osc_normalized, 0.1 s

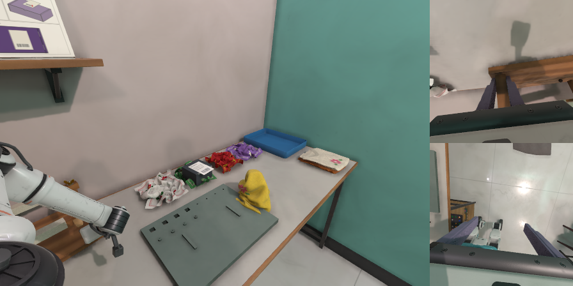R 416 -145 416, 0 0 -100, 0 -100 0, 128. L 164 751 41, -12 77 -62, -99 -15 0, 27. Base. Head 49 24. Camera 131 70 613, 60 68 -41, 75 -66 0

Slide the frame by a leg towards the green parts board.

[0.000, 0.000, 0.000, 0.000, 0.000, 0.000, -1.00, 0.000, -0.010, 0.000, 0.005, 0.000, -0.019, 0.73, 0.000, 0.000, 0.000, 0.000, 0.000]
